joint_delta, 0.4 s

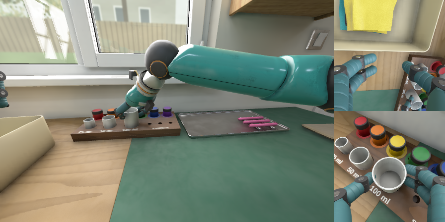R joints 66 32 -56 96 37 -63 131, 578 28 77, 60 38 -71, 54 -84 0, 46, tips 0 -31 145, 12 31 147, -12 31 146. L joints 103 81 -91 116 -85 72 57, 446 264 163, 18 -1 -98, 98 0 18, 42, tips 0 30 145, 12 -29 147, -12 -29 147. Torso joints 480. Base. Head -12 22. Camera 199 -19 233, 91 -19 -37, -21 -98 0

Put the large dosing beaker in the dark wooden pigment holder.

R493496497494492508499485t500506499i500496499m500496499 L500500500500500500500499t500500500i500499500m500500500 B500500500 E500501
